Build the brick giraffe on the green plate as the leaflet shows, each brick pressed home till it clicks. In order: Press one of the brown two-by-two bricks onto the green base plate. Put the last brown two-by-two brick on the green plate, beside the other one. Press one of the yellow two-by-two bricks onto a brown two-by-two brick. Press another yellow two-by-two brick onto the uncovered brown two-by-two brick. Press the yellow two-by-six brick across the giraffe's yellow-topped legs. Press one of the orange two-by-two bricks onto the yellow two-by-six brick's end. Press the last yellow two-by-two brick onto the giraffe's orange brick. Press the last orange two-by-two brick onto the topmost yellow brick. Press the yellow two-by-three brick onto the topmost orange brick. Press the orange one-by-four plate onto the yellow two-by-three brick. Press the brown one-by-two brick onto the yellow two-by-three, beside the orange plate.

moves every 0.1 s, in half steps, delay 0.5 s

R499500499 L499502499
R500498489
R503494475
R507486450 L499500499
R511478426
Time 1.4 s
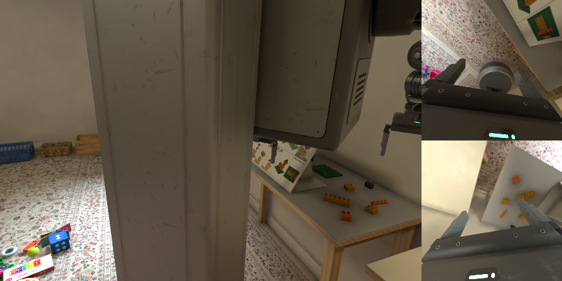C519 R646581426500600500418500557110e651487370 L550611494500600500582500443110e498567437

R517474409
R517474401
R517474401
R516474402e523472404
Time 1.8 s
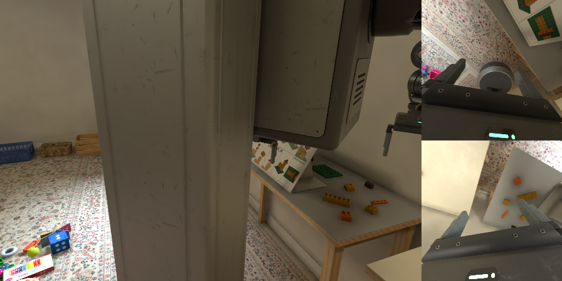C519 R647578419500600500418500557110e654486365 L550611495500600500582500443110e498567437

R514474415e513460419
R510480428e507470434
R507486448e504482448
R504490465
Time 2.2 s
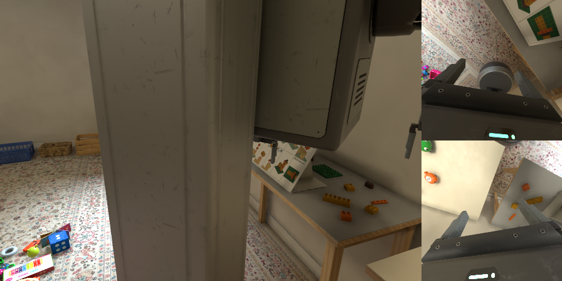C519 R651573401500600500418500557110e661483345 L550611494500600500582500443110e498566437

R501496482
hold
hold
R497500500
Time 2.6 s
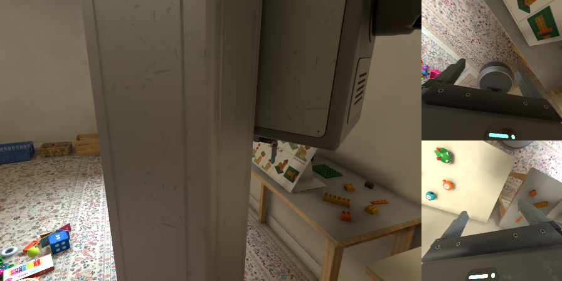C519 R653569385500600500418500557110e663477330 L550611494500600500582500443110e498566437

hold
hold
R497500497
hold
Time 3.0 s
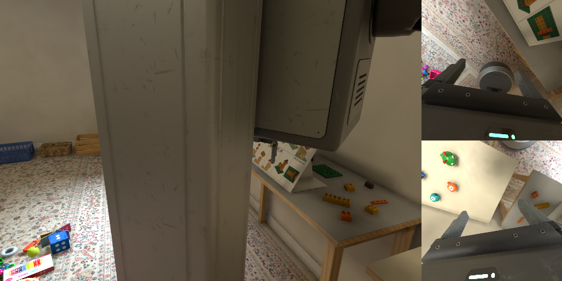C519 R654568383500600500418500557110e663477327 L550611494500600500582500443110e498567437

hold
hold
B501500502
B503500507
R497502500 B506500514
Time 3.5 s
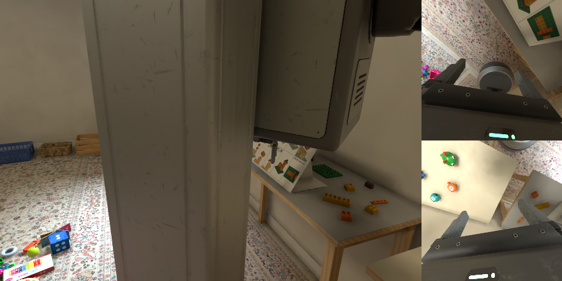C519 R654568383500600500418500557110e663477327 L550611494500600500582500443110e498567437

B509500521
L497504503 B512500528
B515500535
R496500504 B517501541
L496502501 B520501547
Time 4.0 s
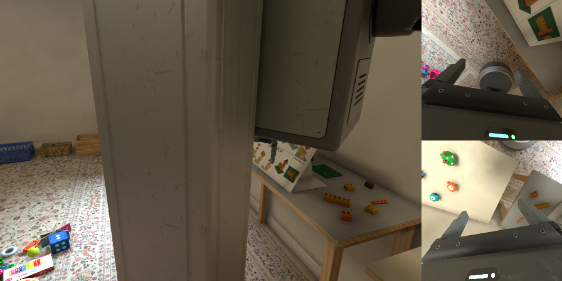C519 R654568385500600500417500556110e664477331 L549610495500600500583500444110e497567438

R499502504 B522501552
B525501557
B527502562
L499502501 B529502568
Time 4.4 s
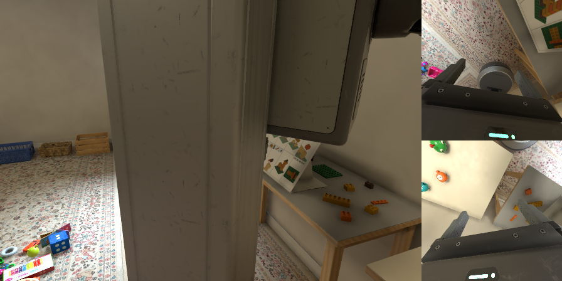C519 R652568403500600500413500549110e668477353 L538611503500600500587500451110e491567442

B531502572
L496504501 B532502574
B534503578
B535503581
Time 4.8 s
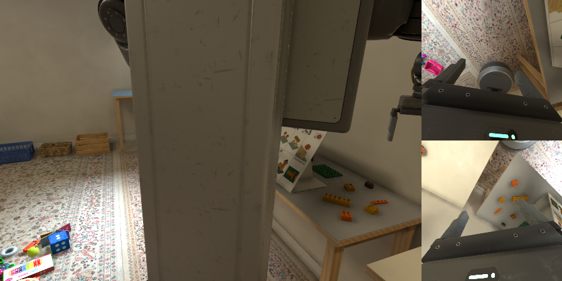C519 R645568439500600500405500532110e669477389 L514610516500600500595500468110e481567447

B535503582
R496502501 B536503582
B536503584
B536503584
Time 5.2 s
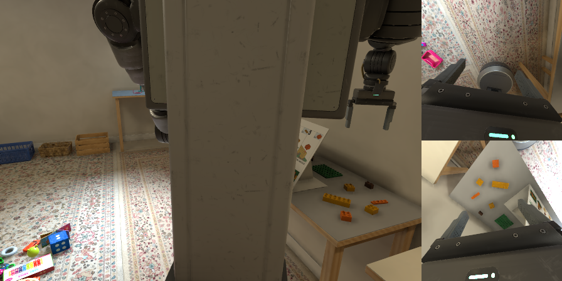C519 R630568475500600500401500513110e662477437 L486611525500600500599500487110e465567451

B537503585
B537503584
B536503582
B534503580
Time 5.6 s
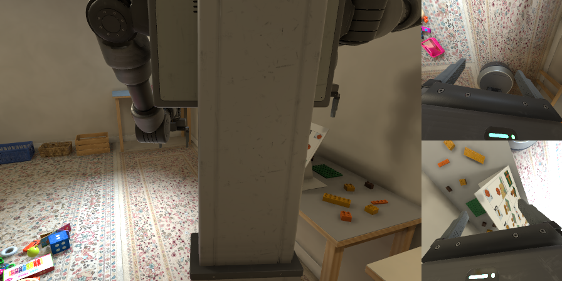C519 R601568515500600500401500488110e642477487 L450611529500600500599500512110e447567451

B533503576
B532503575
B530503570
B529503566
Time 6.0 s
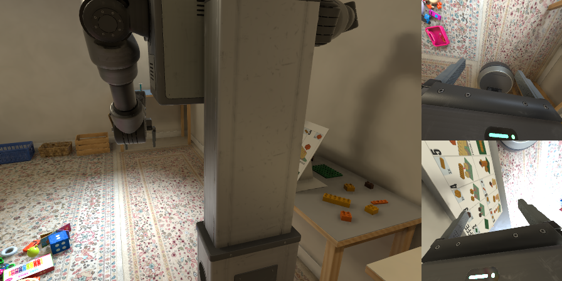C519 R557568552500600500408500460110e609477531 L408611521500600500592500540110e430567447

R501500499 B527503562
R501500499 B525502555
B522502549
B520502545
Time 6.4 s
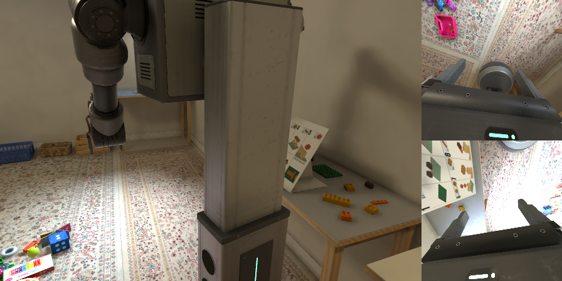C519 R521568568500600500418500443110e571477561 L381611509500600500582500557110e416567440

L501500501 B517502540
B515502534
R501502499 B511501527
R503502500 B508501520
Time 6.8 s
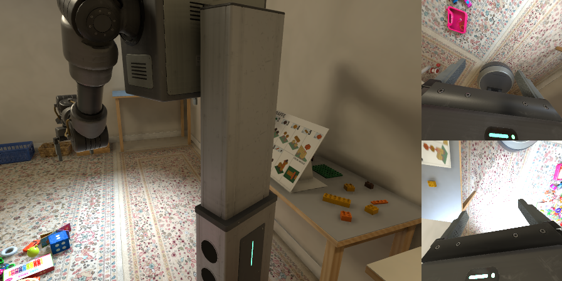C519 R485568577500600500430500429110e538477579 L359611493500600500570500571110e406567432

R506502500 B506501515
L504500501 B503501509
R503502500 B502501502
B503501495
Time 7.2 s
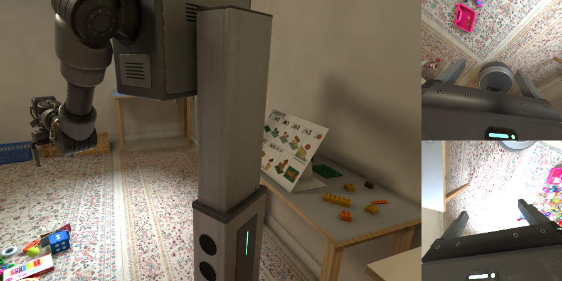C519 R462568579500600500439500421110e517477587 L346611482500600500561500579110e401567427

B506501488
B509501480
B513501472
R501502501 L500502503 B516501464
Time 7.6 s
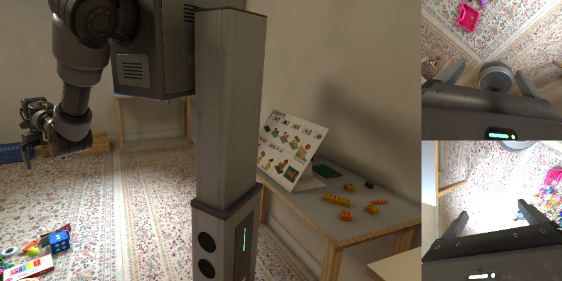C519 R456568580500600500441500419110e512477589 L343611479500600500559500581110e400566426

B519500455
B521500447
B524499441
R503504500 L501502501 B527499434
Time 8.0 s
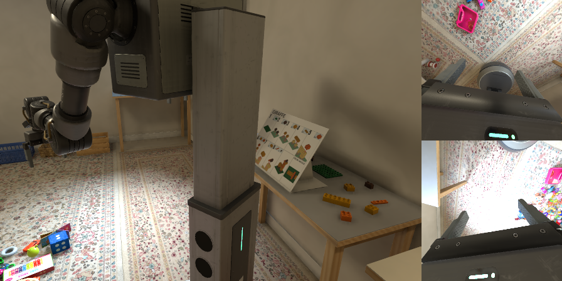C519 R459568582500600500439500421110e515477590 L343611485500600500561500579110e396566432

R501504501 B529498428
L500504503 B532498423
B534497418
L501502501 B536497415
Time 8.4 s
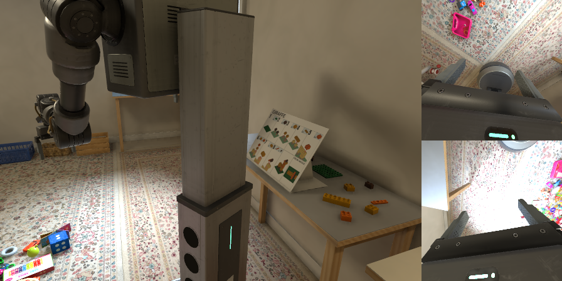C519 R470568590500600500430500428110e528477591 L343610506500600500570500572110e390566449

R503502500 B538496411
B539496412
L501502501 B540496411
B541495410
